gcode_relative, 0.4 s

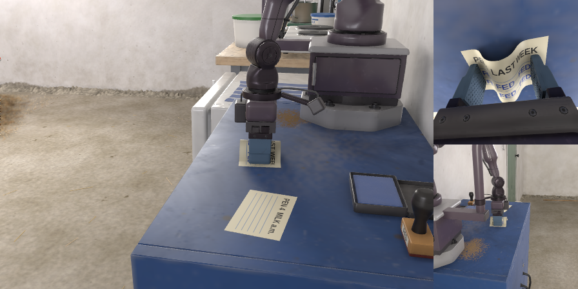R 297 -181 913, 0 0 -100, 99 11 0, 65. Camera 1066 -98 1220, -91 -20 -36, -21 98 -1

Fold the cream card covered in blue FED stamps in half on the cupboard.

G91 G1 X-0.3 Y-0.6 Z11.5 A0.0 B0.1 C-0.2 S48.5
